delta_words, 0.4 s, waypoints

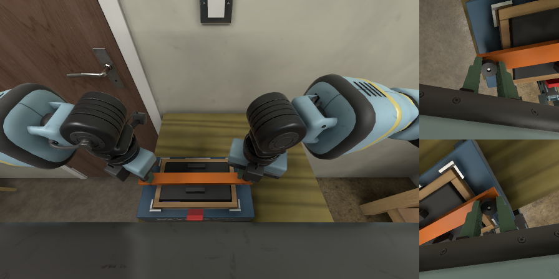R 98 388 160, 0 100 0, 96 0 -29, 23. L -172 388 161, 0 100 0, 91 0 -41, 24. Base. Head 0 54. Camera 515, 0 81 58, 100 0 0

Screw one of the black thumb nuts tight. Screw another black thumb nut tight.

R right 0 cw 49 close 23 L left 2 cw 50 close 23 B500500500
